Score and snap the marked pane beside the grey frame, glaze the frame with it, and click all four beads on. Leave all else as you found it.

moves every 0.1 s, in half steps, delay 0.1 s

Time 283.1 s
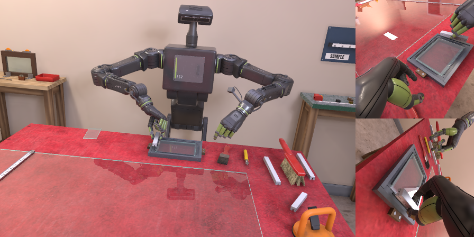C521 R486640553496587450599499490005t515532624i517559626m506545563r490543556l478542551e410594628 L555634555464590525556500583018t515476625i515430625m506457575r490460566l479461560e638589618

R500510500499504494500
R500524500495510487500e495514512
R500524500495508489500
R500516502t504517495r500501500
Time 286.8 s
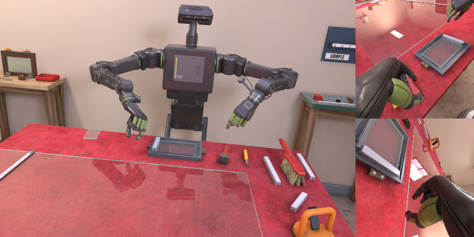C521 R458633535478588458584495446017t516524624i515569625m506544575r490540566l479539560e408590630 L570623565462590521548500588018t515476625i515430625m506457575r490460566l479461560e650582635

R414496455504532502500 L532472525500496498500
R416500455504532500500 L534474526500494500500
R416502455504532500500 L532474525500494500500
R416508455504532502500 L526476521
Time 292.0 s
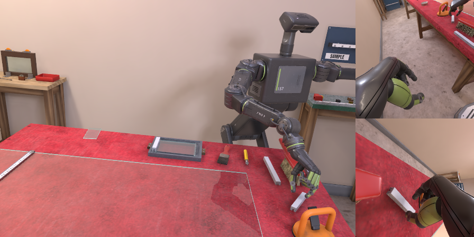C521 R612645464472590466577500436017t515524624i515569625m506544575r490540566l479539560e569592559 L739614573458590504508500600018t515476625i515430625m506457575r490460566l479461560e780578669

R499526502
R501516503
R499510502
R497504501
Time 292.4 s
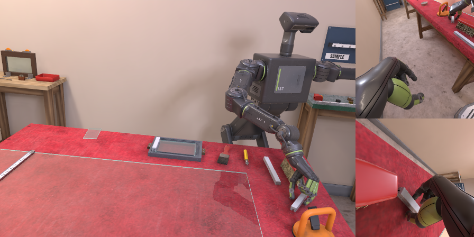C521 R613649464472590466577500436017t515524624i515569625m506544575r490540566l479539560e570594559 L738614573458590504508500600018t515476625i515430625m506457575r490460566l479461560e780578669

hold
hold
R497500501501502498500t501505500i500496500 L483500494500502500500
R497496501 L468500488500506500500
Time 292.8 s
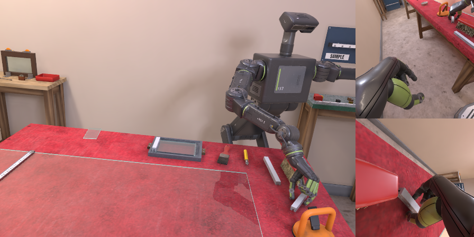C521 R613649465472590466577500436017t515524624i515569625m506544575r490540566l479539560e570594559 L738614573458590504508500600018t515476625i515430625m506457575r490460566l479461560e780578669

R496494500t501505500i500496500 L451500482500510500500
R496490500t500505500i500496500 L442500477500512500500
Rt500504500i500496500 L436500476500512500500
Rt500504500i500496500 L436500476500510500500
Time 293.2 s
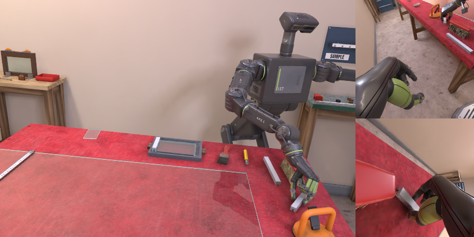C521 R612648464472590467576500435008t515531624i516564625m506544575r490540566l479539560e569594559 L726615568458590508517499599018t515476625i515430625m506457575r490460566l479461560e780580658

Rt500504500i500495500 L436500476500510500500
Rt500502499i500497499 L436500476500512500500
Rt500509497i501491497m500500498r500500498l500500498 L438502477498512499500
Rt501515495i502486495m500500497r500500497 L438502475497512501500e488502440
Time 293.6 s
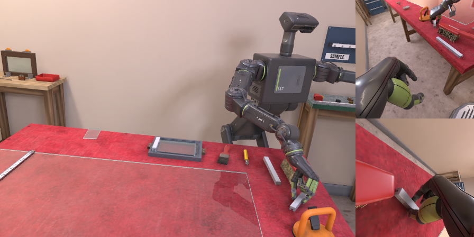C521 R612648464472590467576500435006t515532625i515562625m506544575r490540566l479539560e569594559 L713616564459590511524499597018t515476625i515430625m506457575r490460566l479461560e779582649

Rt502517494i503485494m500500497l501500497 L437500475499512502500e486502439
R499492502i503484494m500500497r500500497 L438500477500512500500
R499474502m500500497r500500497l501500498 L438502477500512500500
R499448502m500500497l500500498 L438502475500512500500
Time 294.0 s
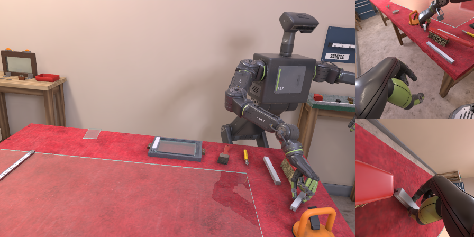C521 R612646464472590467576500435004t515534624i516561625m507544570r490540562l479539556e569593559 L698617558460590515534499594018t515476625i515430625m506457575r490460566l479461560e774584632

R501422503m500500497r500500497l500500498 L438500477499510502500
R501404503e495454493 L438500477499510502500
R501394503t502516495m500500497r500501497l500501498 L438502477498512499500
R499400511 L438502475498512499500
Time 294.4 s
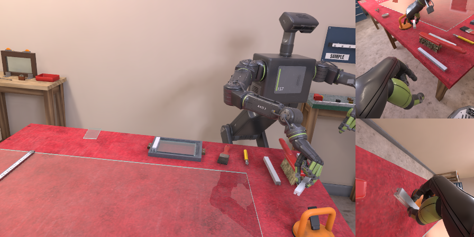C521 R612630464472590466576499435004t515534624i516561625m507544567r490540559l479540554e567587559 L686617553460590519541499591018t515476625i515430625m506457575r490460566l479461560e769586623

R500434545502492501500m500500497r500501498l500501498 L438502475499512502500
R497470581502482501500 L438500477499512502500e458502445
R494490600500476500500m500501497r500501499l500501498 L437500479500510500500e456498446
R496498606500476500500 L438500477498510499500e456500451
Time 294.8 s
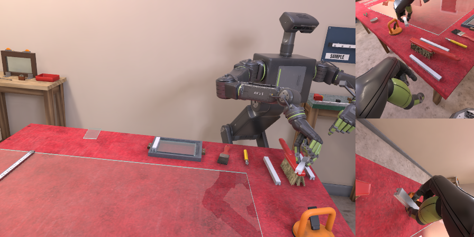C521 R612618478476590463583500444004t515533624i516561625m507545564r490541557l478541552e554582564 L671618548463590522550499586018t515476625i515430625m506457575r490460566l479461560e758586608

R498502606503476499500 L438502475500512500500e449502450
R499502607503476499500r499501499 L438502475499512502500e449504454
R498502605501476498500 L440500476499512502500
R499502607503476499500 L442500477497510501500
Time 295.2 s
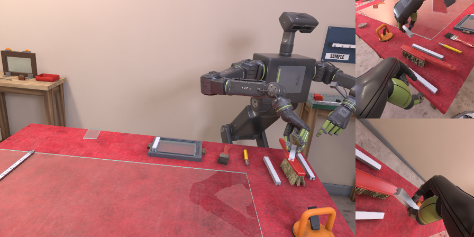C521 R612618501483590459592500460005t515534624i516561625m507545562r490542556l478542551e540582575 L657619542465590526558499581018t515476625i515430625m506457575r490460566l479461560e747587598

R499498607502476501500 L451500482497508501500
R499500607502474501500 L465500489500506500500
R500500606501474498500 L482498495500504500500
R499500603501476498500
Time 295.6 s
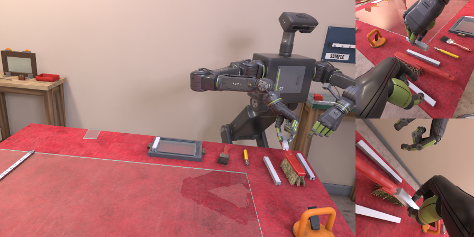C521 R612619520489590457597500475005t515534624i516561625m507545562r490542556l478542551e533581583 L648619539466590528562499578018t515476625i515430625m506457575r490460566l479461560e740588593

R499500587503480499500
R500500565502486501500
R502500535502492501500
hold
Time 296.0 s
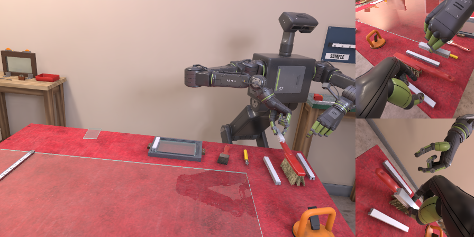C521 R613619537495590456599500488005t515534624i516561625m507545562r490542556l478542551e526579593 L648619539466590527562500578018t515476625i515430625m506457575r490460566l479461560e739588593

R501498503
R501498503
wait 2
L504498502
R504498502 L505498503
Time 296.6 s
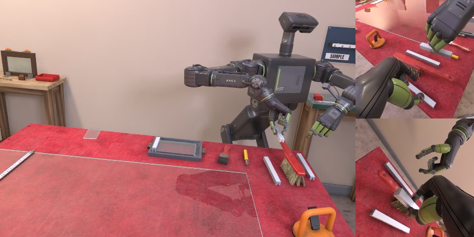C521 R613619537495590457599500489005t515534624i516561625m507545562r490542556l478542551e526579593 L648619539466590527562500578018t515476625i515430625m506457575r490460566l479461560e739588593

hold
hold
hold
B499498500
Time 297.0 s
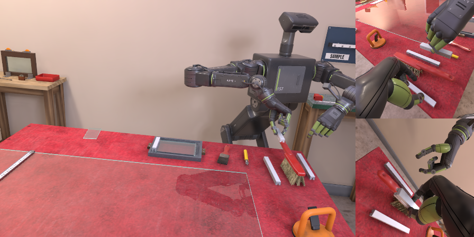C521 R613619537495590457599500489005t515534624i516561625m507545562r490542556l478542551e526579593 L649619539466590527562500578018t515476625i515430625m506457575r490460566l479461560e739588593

B496491500
B492481500
Rt503516495i502485495r500501500 B488472501
B485463501
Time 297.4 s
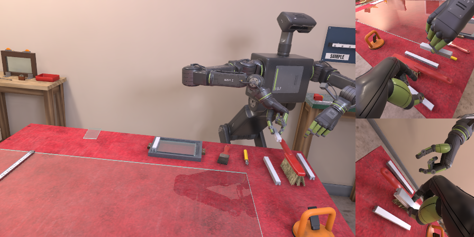C521 R606619538494590457599501489005t515534624i516561625m507545562r490542556l478542551e518579594 L642619540465590527562500578018t515476625i515430625m506457575r490460566l479461560e732588594

B481456500
B479450500
B477446501
L499498502 B476443501
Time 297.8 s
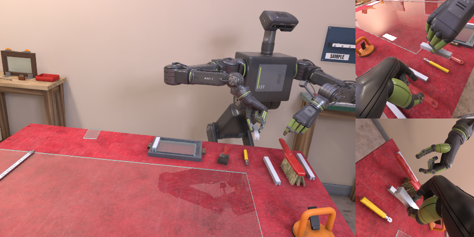C521 R583619541495590457599500489004t516534624i516561625m507545562r490543556l478542551e496579597 L619619543466590527562500578018t515476625i515430625m506457575r490460566l479461560e709588597

B475442501
B476443501
B477445501
B478448500
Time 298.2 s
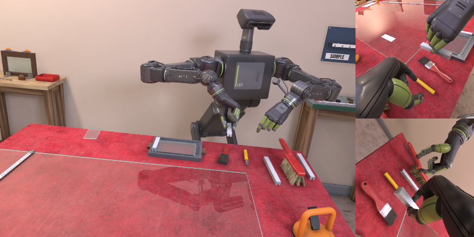C521 R559619544495590457599500489004t516534624i516561625m507545562r490543556l478542551e475579599 L595619546466590527562500578018t515476625i515430625m506457575r490460566l479461560e688588600

B480454500
B483461501
B487469501
B491478500
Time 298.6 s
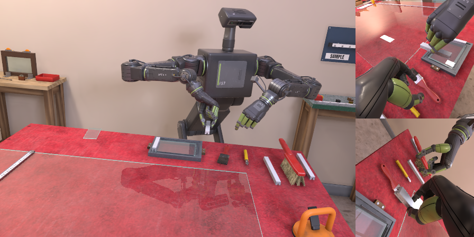C521 R537619547495590457599500489004t516534624i516561625m507545562r490543556l478542551e450580601 L573619549466590527562500579018t515476625i515430625m506457575r490460566l479461560e663588604

B495487500
hold
hold
hold
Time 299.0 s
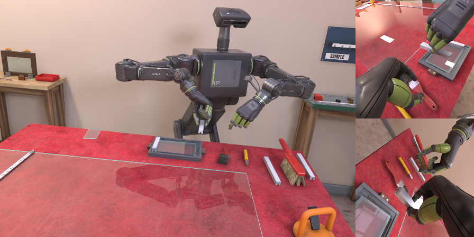C521 R534619547495590457599500489004t516534624i516561625m507545562r490543556l478542551e447580601 L569619550466590527562500579018t515476625i515430625m506457575r490460566l479461560e660588604

hold
hold
hold
hold
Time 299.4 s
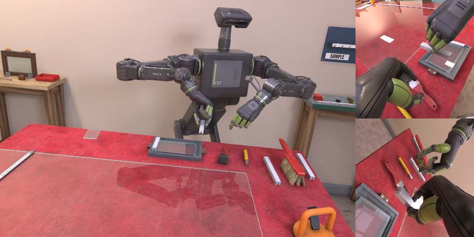C521 R534619547495590457599500489004t516534624i516561625m507545562r490543556l478542551e447579602 L570619550466590527562500579018t515476625i515430625m506457575r490460566l479461560e660588604

Rt500515495i502484494
hold
hold
R498538504 L498526504
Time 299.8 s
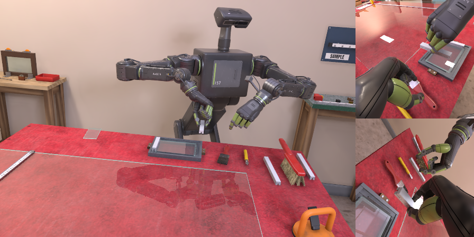C521 R534619547495590457599500489004t515534624i515561625m507545562r490543556l478542551e446579602 L570619550466590527562500579018t515476625i515430625m506457575r490460566l479461560e660588604

R495580504 L495556504
R495596506 L493568505
R495586504498498499500 L495560504
R497552505 L497538505
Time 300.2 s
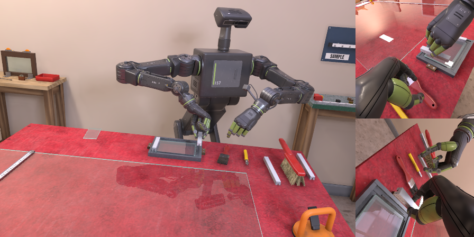C521 R533638547495590457599500490004t515534624i515561625m507545562r490543556l478542551e446583603 L568632550466590527562500579018t515476625i515430625m506457575r490460566l479461560e659595605

R500516504
hold
R503496504
hold
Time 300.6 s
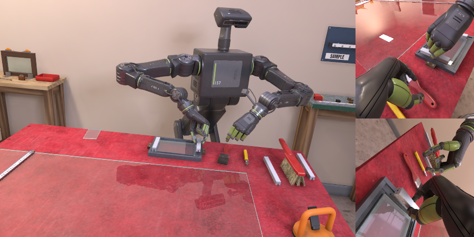C521 R533640547496590456600500490004t515534624i515561625m507545562r490543556l478542551e446584604 L568634550466590527562500579018t515476625i515430625m506457575r490460566l479461560e658596605

L502498501
hold
L502498501
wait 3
R496508503497502501500
R493518505
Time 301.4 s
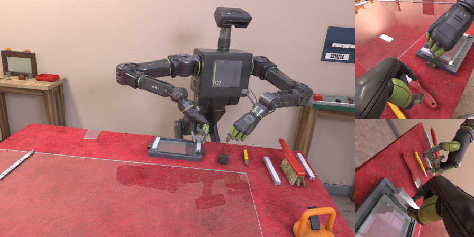C521 R532641547495589456599500489004t515534624i515561625m507545562r490543556l478542551e446584604 L568634550466590527562500579018t515476625i515430625m506457575r490460566l479461560e658596605

R495520506
R498516504
hold
hold
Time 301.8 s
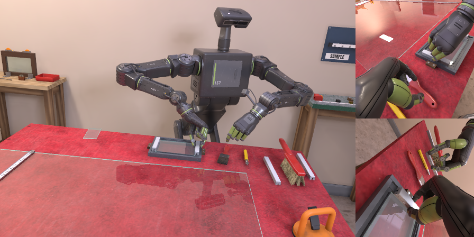C521 R531644548495589455599500489004t515534624i515561625m507545562r490543556l478542551e446584604 L568634550466590527562500579018t515476625i515430625m506457575r490460566l479461560e658596605

hold
Rt501508498i502492498
Rt500501500i500499500
R502496501t500498500i500502500
R502494501t500496500i499504500
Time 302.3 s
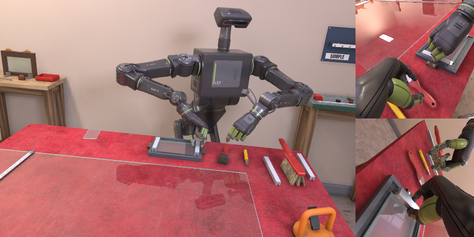C521 R531644548495589455599500489006t515533624i516562625m507545562r490543556l478542551e446584604 L568634550466590527562500579018t515476625i515430625m506457575r490460566l479461560e658596605

R502488501i500504500
R504482502
R513480500t500497500i500501500m500499505r500498503l500499504
R523482499m500498507r500497504l500499503
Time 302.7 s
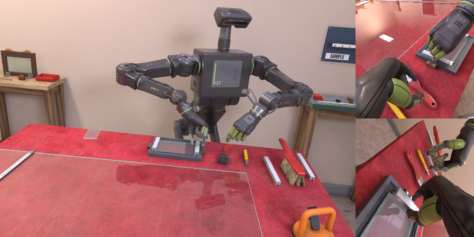C521 R532642547495589455599500489012t515529624i515567625m507545562r490543556l478542551e446584603 L568634550466590527562500579018t515476625i515430625m506457575r490460566l479461560e658596605

R525494499m500499508r500498506l501498506
R522508500i500501500m500498504l501499503
R513518500t500499500m500499503l500500503
R504522502m500500502r500500502l500500502
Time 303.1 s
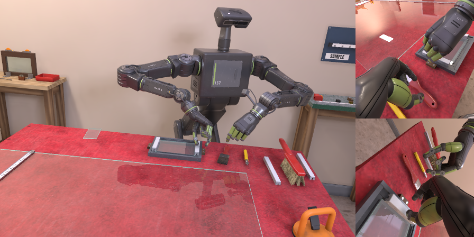C521 R537642547495589455599500489014t514526624i515567625m507543571r490540562l478540557e449586600 L568634550466590527562500579018t515476625i515430625m506457575r490460566l479461560e658596605

R501530503r500500502
R498536499t504500501m499501502r500500502
R497536496t507501501r500500502l501500501
Rt510502502
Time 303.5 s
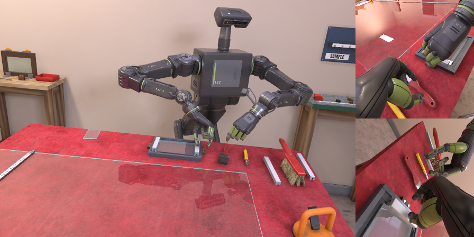C521 R537643548494588454599500489015t508525623i515568625m507543572r490540564l478540558e449587600 L568633551466590527562500579018t515476625i515430625m506457575r490460566l479461560e658596605

Rt512502502
Rt514502502
R496530491t516502501 L505500496
R496514491t517503501 L523492503500494500500
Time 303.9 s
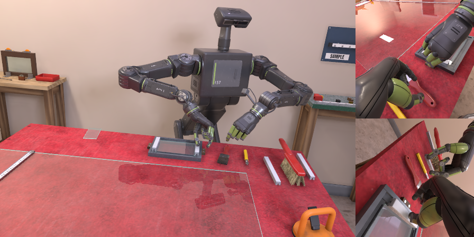C521 R537643548493588453599501489016t508525624i515568625m506543573r490540566l479540559e449587599 L568633551466590527562500579018t515476625i515430625m506457575r490460566l479461560e658596605

R499496488t518497501i500506500 L546484515500490500500
R522478484t517482500i500518500m500500501 L574474527500486500500e569480545
R548464477502498496500t514469499i500524500e530500459 L591468538500484500500e580474559
R566460473498498499500t503473498 L601466544500482500500e578474567
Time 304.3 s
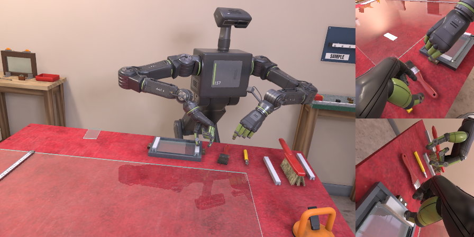C521 R540640544494589455599501489031t525516625i515580626m506543574r490540566l479540559e452587595 L580630554464590524555500584018t515476625i515430625m506457575r490460566l479461560e672592614

R572468470496498498500t491488499 L600468545500482500500
R574478466496498498500t488500500 L599472544500482500500
R572482465496496500500 L598474542503480499500
R574486466t496503500 L600474543503480499500
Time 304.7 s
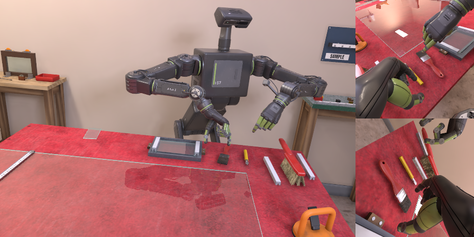C521 R553635537495589454600500490056t519497624i515593626m506543574r490540566l479540559e461589585 L599624561461590518544501590018t515476625i515430625m506457575r490460566l479461560e684589627

R575488464 L600476543500482500500
R575492464497498501500t499501500 L600478543500482500500
R574496466496496500500 L600478543503482499500
R574500466 L600480543501482498500e523474591
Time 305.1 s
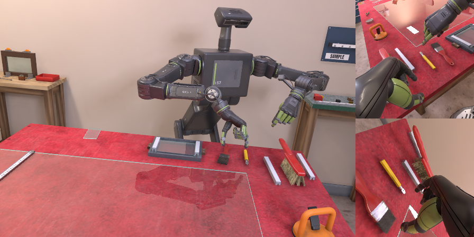C521 R572633528496588453600501493053t515500624i515593625m506543574r490540566l479540559e480592572 L624619570458590512528500596018t515476625i515430625m506457575r490460566l479461560e697585652

R572504465496498498500 L598482542500482500500
R572508465 L600484543500480500500
R569512466496498500500 L595486542501482498500
R557514473 L578488536501486498500
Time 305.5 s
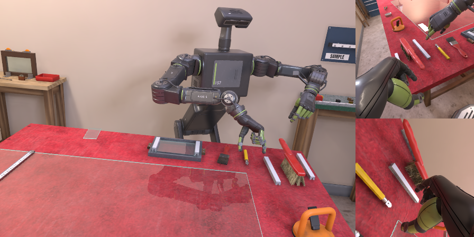C521 R588634519497587451600500494053t515500624i515593625m506543574r490540566l479540559e497594567 L647615579457590506514500599018t515476625i515430625m506457575r490460566l479461560e700580672

R540512480498498499500 L559492526500488500500
R517508489 L529496513
hold
R497498501
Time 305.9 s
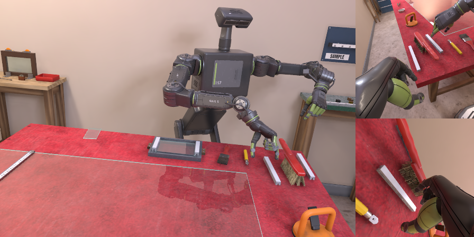C521 R595637515497587451600501495053t515500624i515593625m506543574r490540566l479540559e503595566 L658614583457590503507500600018t515476625i515430625m506457575r490460566l479461560e700579679

L497498501
hold
hold
R496498503 L496498503
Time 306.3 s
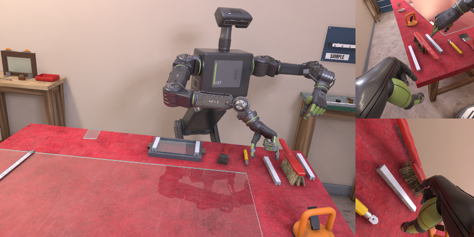C521 R595637515497587450600500495053t515500624i515593625m506543574r490540566l479540559e503595566 L658614583457590503507500600018t515476625i515430625m506457575r490460566l479461560e700579679

R496498500 L495498502
R494498499
hold
hold
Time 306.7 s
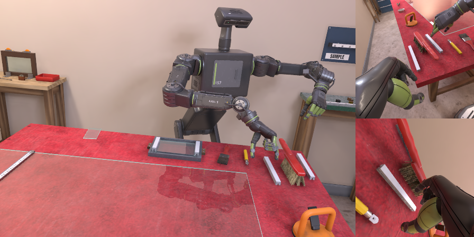C521 R595637515498587450600500495053t515500624i515593625m506543574r490540566l479540559e503595566 L657614583457590503507500600018t515476625i515430625m506457575r490460566l479461560e700579679

hold
R504520505e504502500
R507544508498500499500
R505552507
R503546504
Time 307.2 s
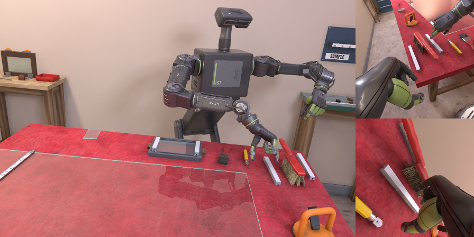C521 R596643516498587450600500495053t515500624i515593625m506543574r490540566l479540559e504598566 L657615583457590503507500600018t515476625i515430625m506457575r490460566l479461560e700579679

R501532503
R499520502
hold
hold
